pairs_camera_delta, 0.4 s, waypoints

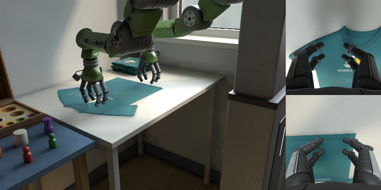R 30 -81 1355, 3 93 36, 76 21 -61, 50, tips 18 -33 146, 18 33 147, -18 33 147, -18 -33 147. L -203 23 1099, 3 93 36, -77 -21 61, 50, tips 18 33 146, 18 -33 147, -18 -33 147, -18 33 147. Base. Camera 455, -3 -93 -36

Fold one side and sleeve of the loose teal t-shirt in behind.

R: position x=+1 y=+27 z=+5 rotation rx=-0.5 ry=-0.2 rz=+0.5 grip=+1 thumb thumb_x=+0 thumb_y=+1 thumb_z=+0 index index_x=+0 index_y=+0 index_z=+0 middle middle_x=+0 middle_y=+0 middle_z=+0 ring ring_x=+0 ring_y=+0 ring_z=+0 | L: position x=+4 y=+28 z=+4 rotation rx=-0.5 ry=-0.2 rz=+0.5 grip=+1 thumb thumb_x=+0 thumb_y=+0 thumb_z=+0 index index_x=+0 index_y=+0 index_z=+0 middle middle_x=+0 middle_y=+0 middle_z=+0 ring ring_x=+0 ring_y=+0 ring_z=+0 | base forward=+0 left=+0 turn_left=+0.0
